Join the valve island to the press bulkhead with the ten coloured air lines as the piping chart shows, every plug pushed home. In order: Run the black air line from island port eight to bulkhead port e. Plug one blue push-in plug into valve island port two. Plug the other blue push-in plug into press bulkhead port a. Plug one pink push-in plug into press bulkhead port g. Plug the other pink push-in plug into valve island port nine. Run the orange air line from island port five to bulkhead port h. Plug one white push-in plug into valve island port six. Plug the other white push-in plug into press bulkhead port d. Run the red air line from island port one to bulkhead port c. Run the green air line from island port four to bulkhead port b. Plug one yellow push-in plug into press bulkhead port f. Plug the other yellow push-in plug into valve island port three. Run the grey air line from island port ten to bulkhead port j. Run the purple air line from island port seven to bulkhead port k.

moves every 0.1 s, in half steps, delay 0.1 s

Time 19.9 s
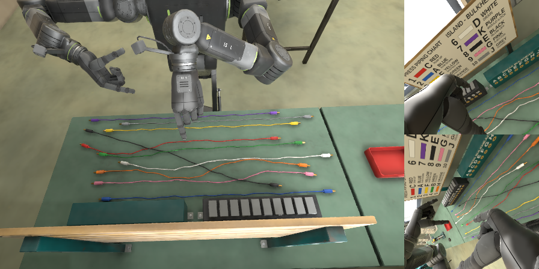C560 R438608364597479488515590459072t515488623i515605624m506543575r490540566l479539560e345604446 L482620332500600500496500600072t515512623i515395624m506456574r490460567l479461560e548611375

R462454435573568414500e499478528
R442462436567568414500e501482528
R424472441563568414500e501480534
R410486451559568416500e503486532
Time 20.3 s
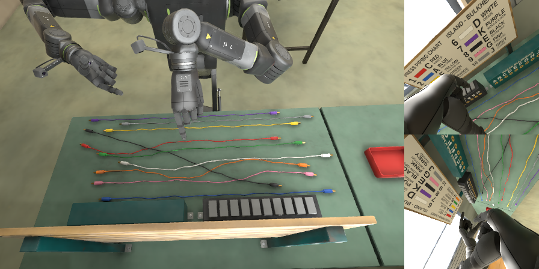C560 R427600350559451436553584485072t515488623i515605624m506543575r490540566l479539560e345601450 L482620332500600500496500600072t515512623i515395624m506456574r490460567l479461560e548611375

R399502463555568416500
R395514477551568416500
R392534490547568419500
R394548507543566421500
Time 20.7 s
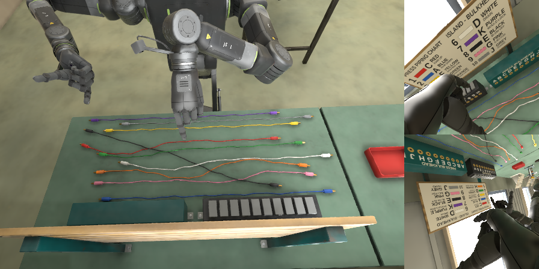C560 R400604341484474405587542474072t515488623i515605624m506543575r490540566l479539560e345598459 L482620332500600500496500600072t515512623i515395624m506456574r490460567l479461560e548611375

R399558523541566423500e505500532
R407564535536566427500e503504532
R418568545532564435500e503506528
R432570554528560441500e503506528
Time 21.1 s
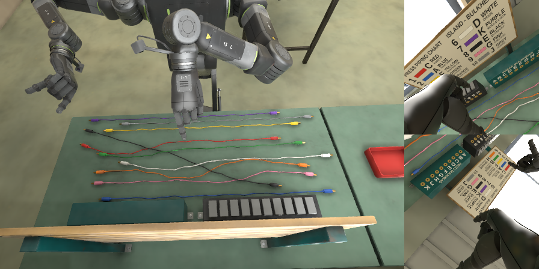C560 R380617347443514419582510444072t515488623i515605624m506543575r490540566l479539560e346598464 L482620332500600500496500600072t515512623i515395624m506456574r490460567l479461560e548611375

R446566558526556447500e503504526
R456562561524552453500e505504520
R468554559521546461500e503508520
R474546555517540469500e503510520
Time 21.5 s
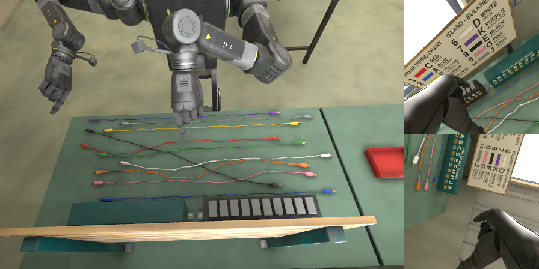C560 R368633360429550450556497417072t515488623i515605624m506543575r490540566l479539560e347599469 L482620332500600500496500600072t515512623i515395624m506456574r490460567l479461560e548611375

R482538547515534474500
R489530540513528480500
R495522530509520484500
R497514520506514490500
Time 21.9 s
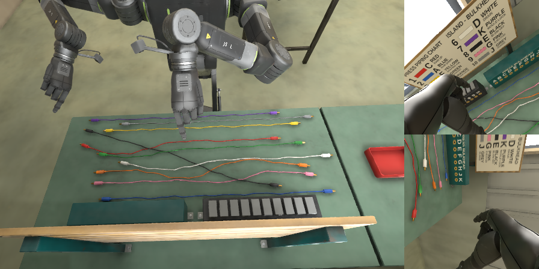C560 R364641371431567472535497406072t515488623i515605624m506543575r490540566l479539560e347600472 L482620332500600500496500600072t515512623i515395624m506456574r490460567l479461560e548611375

Re500510498
hold
hold
hold
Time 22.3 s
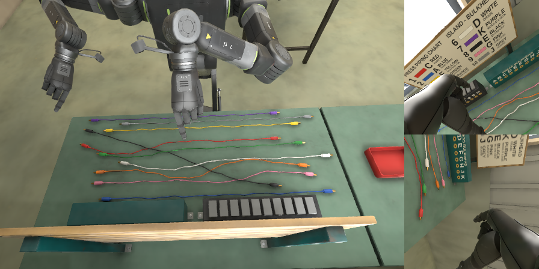C560 R363643373432569477531498405072t515488623i515605624m506543575r490540566l479539560e348602473 L482620332500600500496500600072t515512623i515395624m506456574r490460567l479461560e548611375

hold
hold
R504496500
hold
R504496500
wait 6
R502500500500502500500t500504501i500491502 L508502498500500498500t500496501i500509502
R502504500500504500500t500509502i500485502 L516508497500500496500t500491502i500515502e518492503
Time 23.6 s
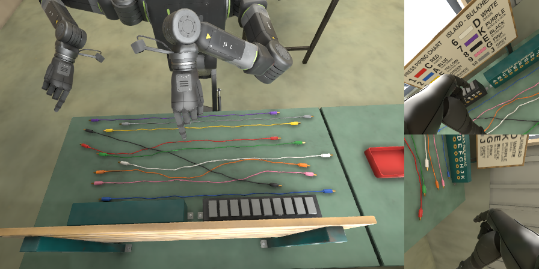C560 R364643373432569477530498405070t515489623i515604624m506543575r490540566l479539560e347602472 L483620332501600500496500600070t515511623i515396624m506456574r490460567l479461560e548611375

R504508500500506500500t500511501i500484501 L530516493498502492500t500489501i500516501e530482503
R504510500500508500500t500513500i500488500 L540524489498504488500t500487500i500512500e540480505
R504516500500510500500t500510500i500489500 L550530486498504486500t500490500i500511500e548478510
R502518498500512500500t500511500i500488500 L557534484498504486500t500489500i500512500e550474512
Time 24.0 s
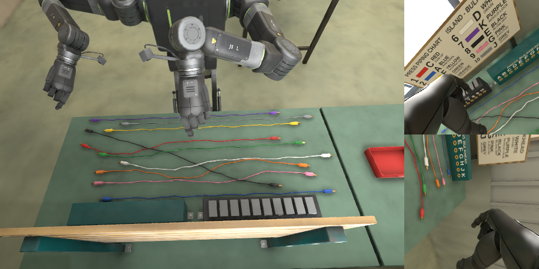C560 R364645373431570481525498403046t515503624i515585626m506543575r490540566l479539560e347602469 L490625330509600499498501600046t515497624i515415626m506456574r490460567l479461560e556608376

R502520498500512500500t500512500i500488500 L559536484499504484500t500488500i500512500e550484514
R502520498500512500500t500511500i500488500 L559540484499504484500t500489500i500512500
R502518500500512502500t500510500i500488500 L559536484499502484500t500490500i500512500
R502520500500512502500t500509500i500494500 L559538484499502482500t500491500i500506500
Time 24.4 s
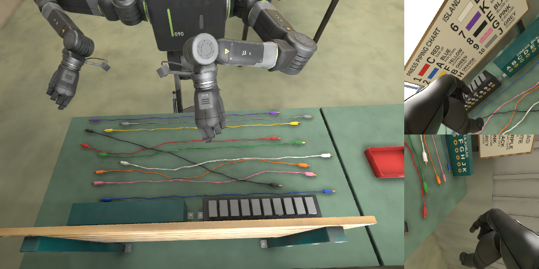C560 R364649372430570486517498402028t515515625i515572626m506543574r490540566l479539560e346603465 L501632327519598498500502600028t515485625i515428626m506456574r490460567l479461560e564606378

R502520500500512500500t500510500i500494500 L559538484499504482500t500490500i500506500
R502520498500514500500t500511500 L561538484499504482500t500489500
R504518498500514500500t500504499i500492498m500500499 L561538484499504482500t500497499i500508498r500500499l500500499
R504518498500512500500t501515496i502482495m500500497r500501498l500501498 L559538484499504484500t501485496i502518495m500500497r500500497l501499498
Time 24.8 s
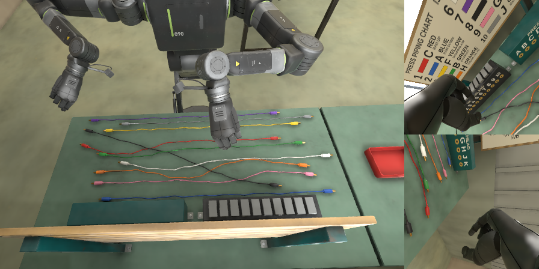C560 R364654372428570493508498400012t515527625i515565626m506543574r490540566l479539560e345604459 L514640323532595496503503600012t515473625i515435626m506456574r490460567l478461560e570609381

R502518500500512500500t500501500i500499500m500501500r500501500l500501500 L558538486499504484500t500499500i500501500m500500501r500500499l501500500
R502520500500512500500t501509498i501495498m500500499r500500499l500500499 L558538486499504482500t501491498i501505498m500500499r500499499l500500499e530504515
R502520500500512500500t499496502i498510503m500500502r500500501l500500501 L558538486499504482500t499504502i498490503m500500502r500500501l500500501
R502520498500512500500 L559536484499504484500
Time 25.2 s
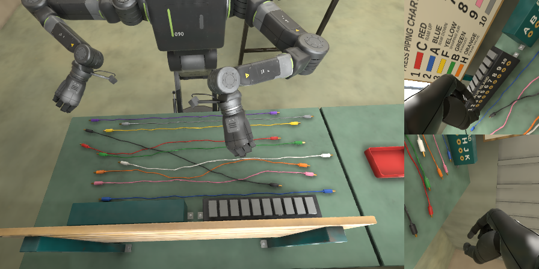C560 R364659372428570500498498400001t516534623i516556624m506544573r490540565l478539559e344607451 L528649319545589494507503600001t516466623i516444624m506456574r490460565l479461559e578612384

R502520498500512502500i499507502r500500501 L559538484499504484500i499493502
R504518500500512502500 L559538484499504484500e522524515
R502518500500512500500 L560540486499504482500
R502518500500512500500 L558538486497504482500
